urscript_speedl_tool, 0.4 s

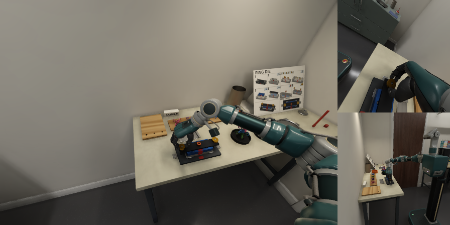R 61 477 362, 2 100 -2, -100 2 -5, 22, tips 14 29 124, 24 66 125, 6 65 125, -10 40 61, -21 40 55. Base. Head -11 38. Camera 552, 0 62 79, 100 0 0

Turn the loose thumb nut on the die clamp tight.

speedl(in_tool([0.000, 0.001, 0.000, 0.00, 0.00, 1.66]), a=5)
rq_move(237)
set_thumb([0.001, -0.004, 0.002])
set_index([0.000, 0.000, 0.000])
set_middle([0.000, 0.003, 0.002])
set_ring([0.000, 0.001, -0.007])
set_little([-0.001, 0.000, -0.007])
set_base([0.000, 0.000, 0.000])
set_head([0.00, 0.00])
